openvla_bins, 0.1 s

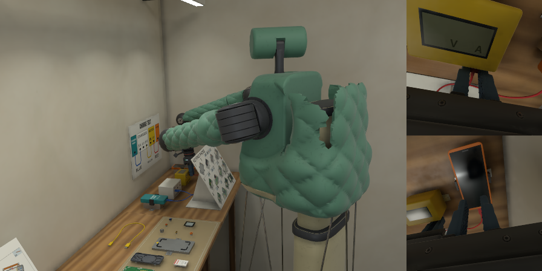R -127 98 2336, 3 97 23, 27 -23 93, 21. L -71 239 2207, 14 97 20, 27 -23 93, 15. Base. Camera 791, -3 -97 -23

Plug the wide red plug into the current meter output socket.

128 128 128 128 128 128 49 128 128 128 128 128 128 69 128 128 128
